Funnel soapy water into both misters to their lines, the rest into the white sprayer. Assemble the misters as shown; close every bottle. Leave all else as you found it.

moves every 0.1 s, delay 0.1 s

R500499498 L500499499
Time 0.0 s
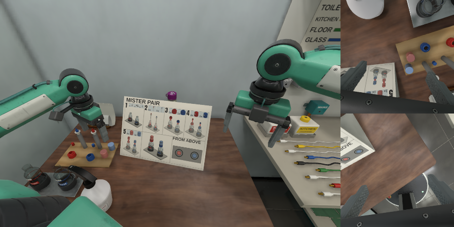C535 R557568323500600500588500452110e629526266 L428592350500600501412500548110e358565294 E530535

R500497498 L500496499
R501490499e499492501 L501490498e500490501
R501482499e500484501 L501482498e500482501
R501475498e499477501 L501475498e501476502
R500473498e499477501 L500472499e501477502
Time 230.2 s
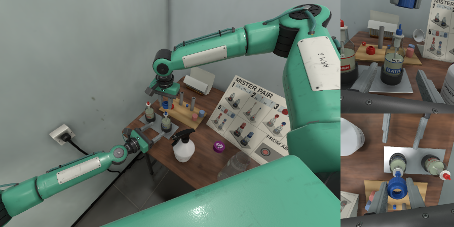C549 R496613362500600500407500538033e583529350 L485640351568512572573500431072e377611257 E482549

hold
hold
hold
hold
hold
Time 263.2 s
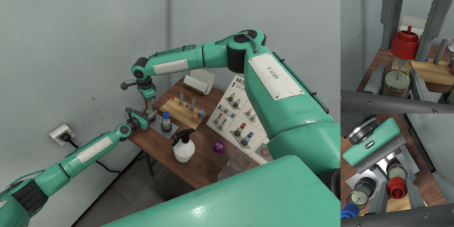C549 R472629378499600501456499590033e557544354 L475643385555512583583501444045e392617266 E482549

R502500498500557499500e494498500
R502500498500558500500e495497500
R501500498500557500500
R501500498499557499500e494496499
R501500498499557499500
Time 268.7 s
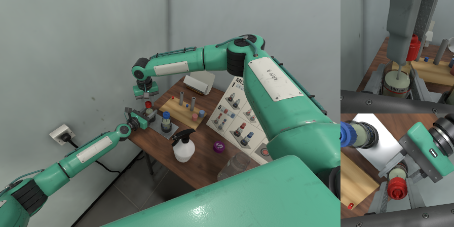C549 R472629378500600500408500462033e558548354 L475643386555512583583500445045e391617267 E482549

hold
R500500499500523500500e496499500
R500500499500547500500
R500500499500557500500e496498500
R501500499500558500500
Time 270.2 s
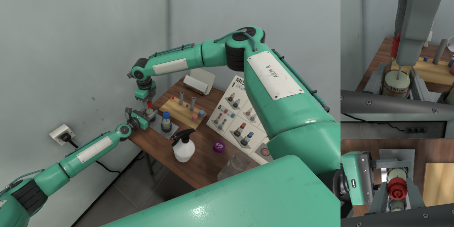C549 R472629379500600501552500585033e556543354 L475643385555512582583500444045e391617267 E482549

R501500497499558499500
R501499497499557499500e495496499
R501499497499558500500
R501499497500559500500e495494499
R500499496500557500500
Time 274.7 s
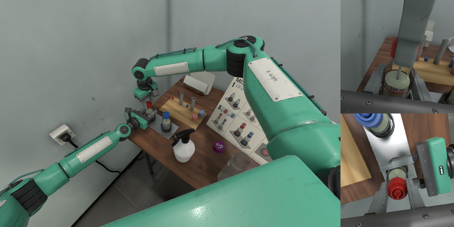C549 R472630378500600500433500426032e558548354 L475643386555512583583500445045e391617267 E482549

R500499499500500500490
R500499499500500500490
hold
hold
hold
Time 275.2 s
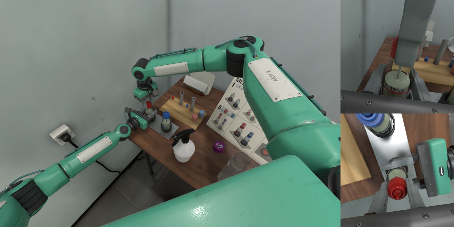C549 R472630378500600500434500425032e558548354 L475643386555512583583500445045e391617266 E482549

hold
hold
R500499499500523500500
R500500499500547500500e496500500
R500500499501557500500
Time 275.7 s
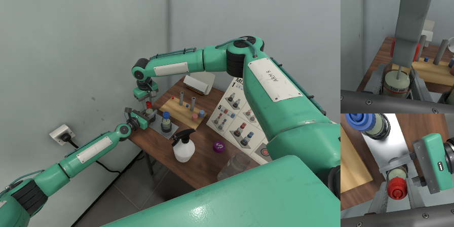C549 R472630378500600500419500441032e558549354 L475643386555512583583499445045e392617266 E482549

R500500499501558500500e496498500
R501500499500558500500
R501499499500558500500e495497500
R501499499500557500500
R501499499500558499500e494498500
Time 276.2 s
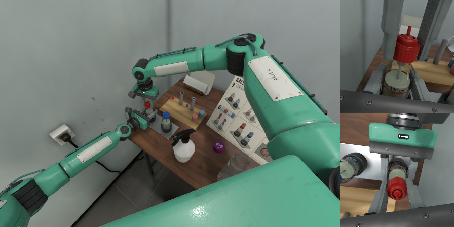C549 R472630378499600500409499541032e558547354 L475643386555512582583500444045e391617267 E482549

R501499499500558499500
R501499499500558499500e493498500
R502499499499558499500e493497500
R502499499499558499500
R502499498499559499500e494498500
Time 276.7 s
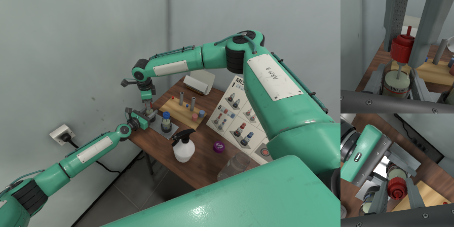C549 R472630379500600501489499599032e557545354 L475643385555512582583500444045e392617266 E482549

R502499498499558499500
R501499497499557500500e493496500
R501499497499559500500
R501499497499559500500e495495499
R501499497499558500500 Le502503500
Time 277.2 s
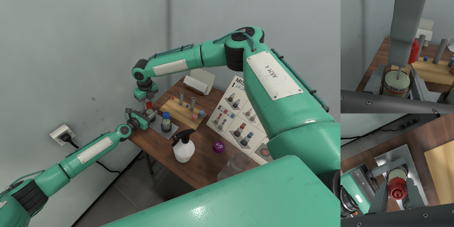C549 R472631379500600501581499559032e555542354 L475643385555512582583500444045e392617266 E482549

R501499497499558500500
R501499496498558500500e494498500
R501499497499559500500e496496499
R500500498500561501500
R500500499500562500490e493495499
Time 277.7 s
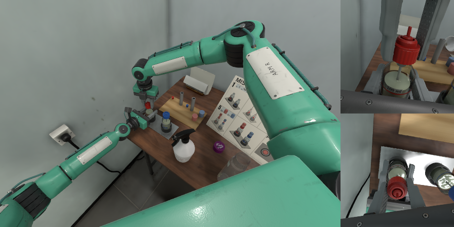C549 R472630378500600500593500463034e554539353 L475643385558512581582500442046e393620264 E482549

R500500499500558500490
R500499499500538500490
R501500500
hold
hold
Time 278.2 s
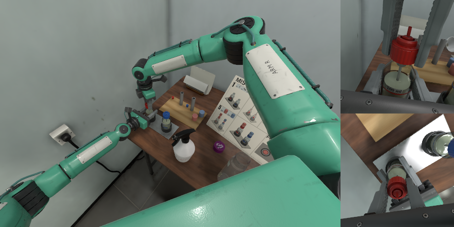C549 R472630378499600500552500415033e553536353 L475643385556512582582500443046e392618265 E482549

R501500499500502499500
hold
hold
hold
hold
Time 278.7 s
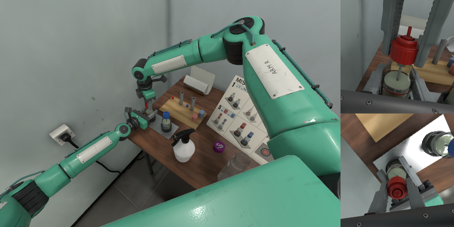C549 R472630378500600500552500415033e553537353 L475643385556512582582500443046e392618266 E482549

hold
hold
hold
hold
hold
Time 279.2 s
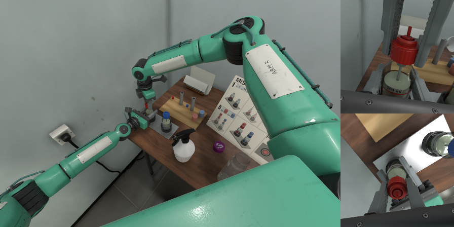C549 R472630378500600500552500415033e553537353 L475643385556512582582500443046e392618266 E482549

hold
hold
hold
hold
hold
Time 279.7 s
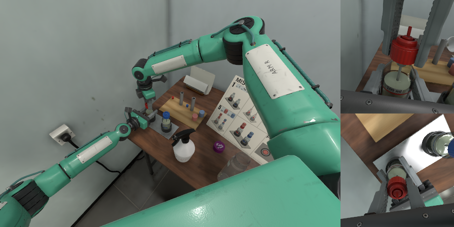C549 R472630378500600500552500415033e553537353 L475643385556512582582500443046e392618266 E482549

hold
hold
hold
hold
hold
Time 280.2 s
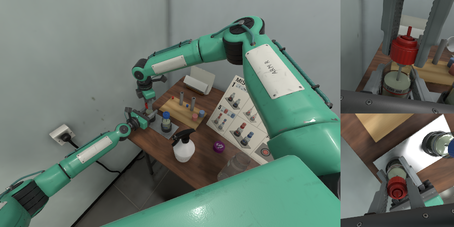C549 R472630378500600500552500415033e553537353 L475643385556512582582500443046e392618266 E482549

hold
hold
hold
hold
hold
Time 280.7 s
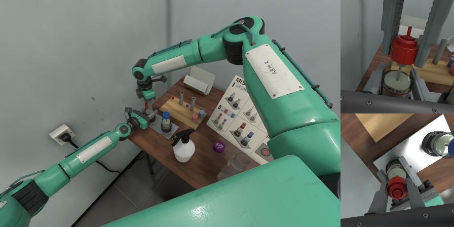C549 R472630378500600500552500414032e553537353 L475643385556512582583500444046e392617266 E482549

hold
hold
hold
hold
hold
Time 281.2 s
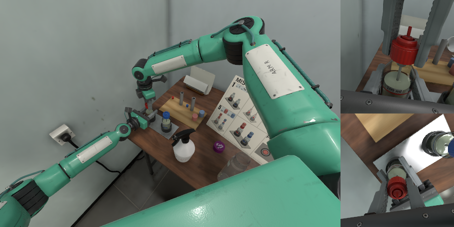C549 R472630378500600500552500414032e553537353 L475643385556512582583500444046e392617266 E482549

hold
hold
hold
hold
hold
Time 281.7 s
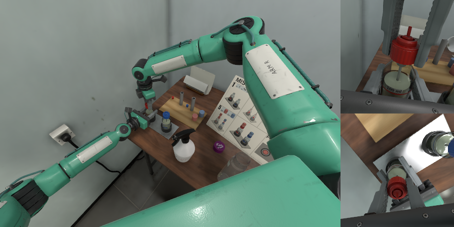C549 R472630378500600500552500414032e553537353 L475643385556512582583500444046e392617266 E482549

R501499499500520500500
R501499499500537500500e494495499
R501499498500531500500
R500499499
hold
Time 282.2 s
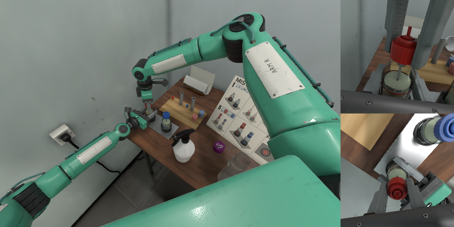C549 R472630378499600500521500402034e552535353 L475643385557512581582500442046e393619265 E482549

hold
hold
hold
hold
hold
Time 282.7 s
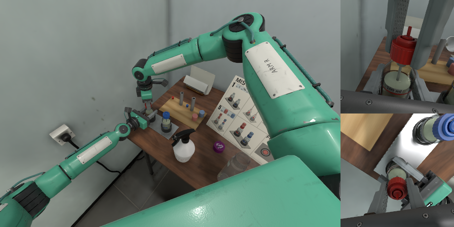C549 R472630378500600500521500402033e552535353 L475643385557512581582500443046e393619265 E482549

hold
hold
hold
hold
hold
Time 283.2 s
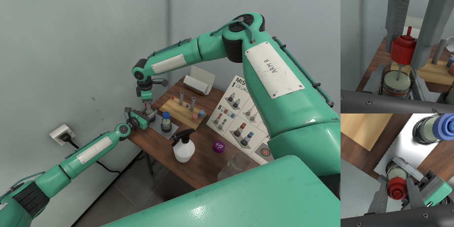C549 R472630378500600500520500402033e552534353 L475643385557512582582500443046e392619265 E482549

hold
hold
hold
hold
hold
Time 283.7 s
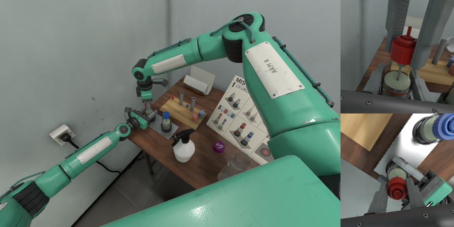C549 R472630378499600500520500402033e552534353 L475643385556512582582500443046e392618265 E482549

hold
hold
hold
hold
hold
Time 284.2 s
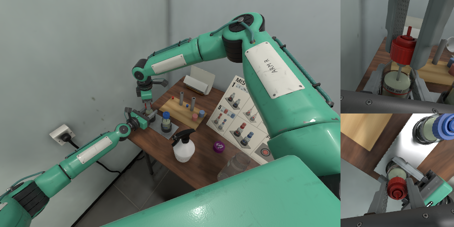C549 R472631378499600500520500402033e552535353 L475643385556512582582500443046e392618265 E482549

hold
hold
hold
hold
hold
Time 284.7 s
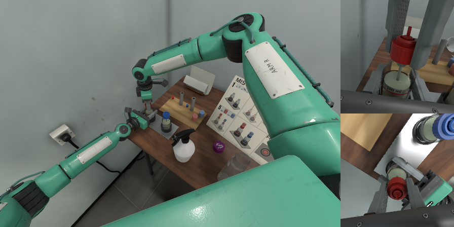C549 R472631378499600500520500402033e552535353 L475643385556512582583500444046e392618265 E482549

hold
hold
hold
hold
hold
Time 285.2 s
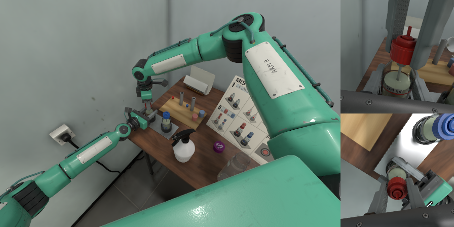C549 R472631378499600500520500402033e552535353 L475643385556512582583500444046e392618265 E482549

hold
hold
hold
hold
hold
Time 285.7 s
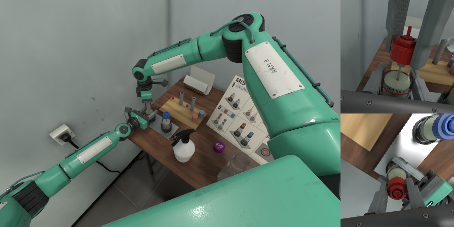C549 R472631378499600500519500402033e552535353 L475643385556512582583500444046e392618265 E482549

hold
hold
L500499500500499500526
hold
hold
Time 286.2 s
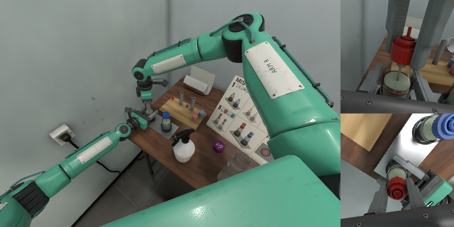C549 R472631378500600500519500402033e552535353 L475643385556512582583499444066e392618265 E482549

hold
R500499499500500500516
hold
hold
R501489499 L496498491
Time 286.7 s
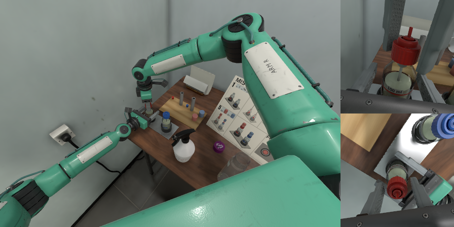C549 R472631378500600500518500402049e552535353 L475643386555512582583500444072e392618266 E482549

R501475499 L488496479
R502466500 L481494471
R505467502500500500477 L479493469
R515476507498496502500 L480494470
R528488513496489506500e533504501 L482494470
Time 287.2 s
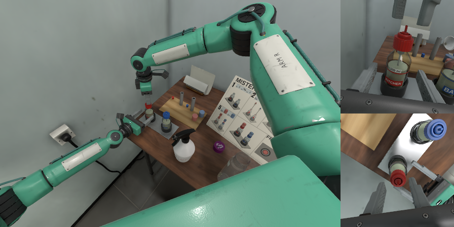C549 R473618379499600500519500402032e555529352 L467641374555512583583500445072e382614260 E482549

R539499518494484509500e543514501 L487495478
R545504521494483510500e545520500 L495497489
R547506522494483510500e544524498
R546506521494483510500e537523497
R547506521494483510500
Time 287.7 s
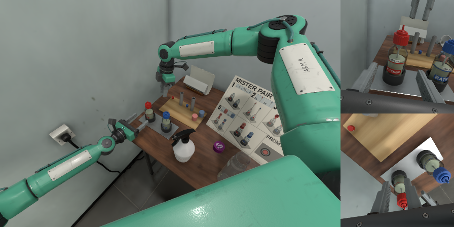C549 R494618390485598487546495411026e576535352 L462640367555512583583500444072e375612252 E482549

R546504521494483510500
R546505520494483510500
R546505520494482510500
R545506520494482510500e502520500
R542508518494483509500e493519502
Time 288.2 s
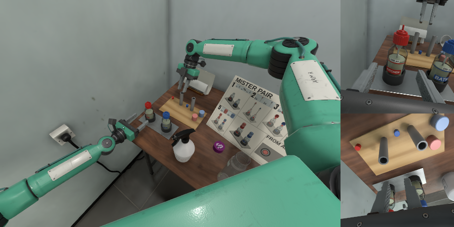C549 R517621402474592469572497431026e590547350 L462640367555512582583500444072e375612252 E482549

R532519513496487507500e487523505
R517534506498493503500e485526503
R507546502e483527502
R501550499
R500538498
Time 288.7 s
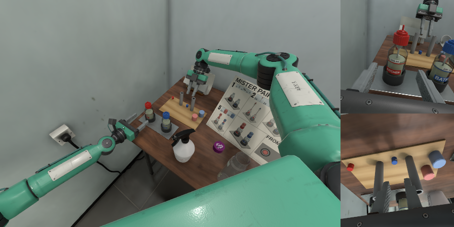C549 R529638407472587460582500442026e587559351 L462641367555512582583500444072e375612251 E482549

R500518498
hold
R500498499
hold
hold
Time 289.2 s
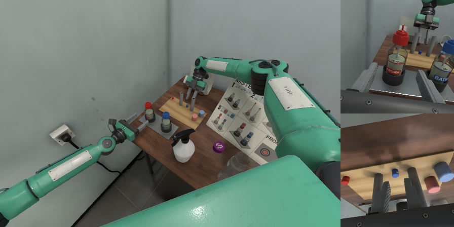C549 R529645408472588460582500442026e584565351 L462641367555512582583500444072e375612251 E482549

hold
hold
hold
hold
hold
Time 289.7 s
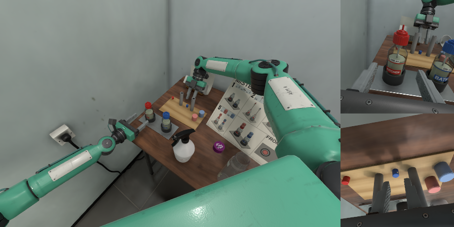C549 R529645407472588460582500442026e584565351 L462641367555512582583500444072e375612251 E482549

hold
hold
hold
hold
hold
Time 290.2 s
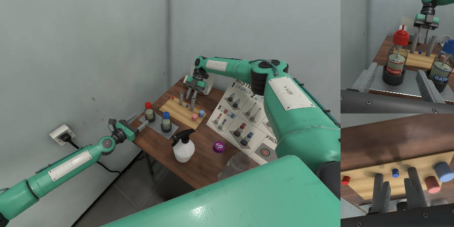C549 R529645407472588460582500442026e584565351 L462641367555512582583500444072e375612251 E482549

hold
hold
hold
hold
hold
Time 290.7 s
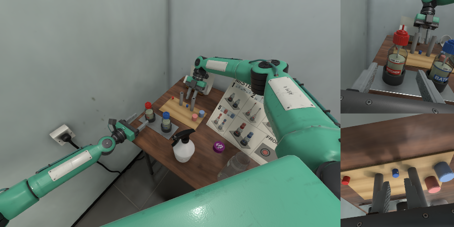C549 R529645408472588460582500442026e584565351 L462641367555512582583500444072e375612251 E482549

hold
hold
hold
hold
hold
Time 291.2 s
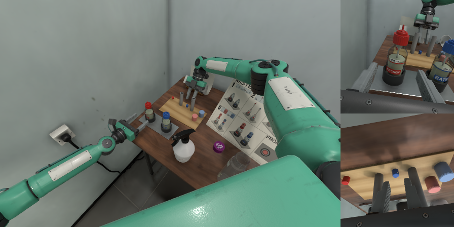C549 R529645407472588460582500442026e584565351 L462641367555512582583500444072e375612251 E482549

hold
hold
hold
hold
hold
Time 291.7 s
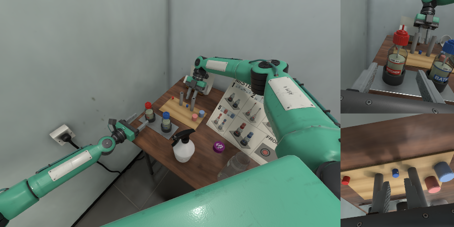C549 R529645407472588460582500442026e584565351 L462641367555512582583500444072e375612251 E482549

hold
hold
hold
hold
hold
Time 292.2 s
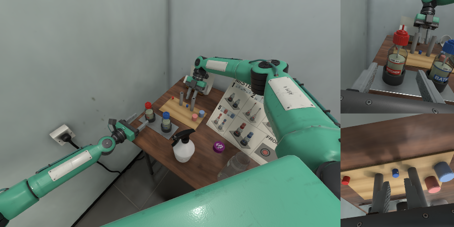C549 R529645407472588460582500442026e584565351 L462641367555512582583500444072e375612251 E482549

hold
hold
hold
hold
hold
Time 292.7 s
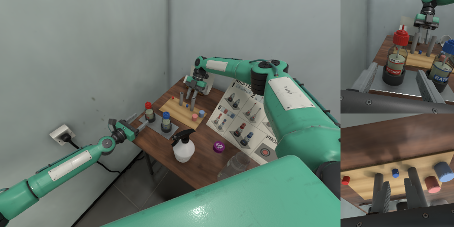C549 R529645407472588460582500442026e584565351 L462641367555512582583500444072e375612251 E482549

hold
hold
hold
hold
hold
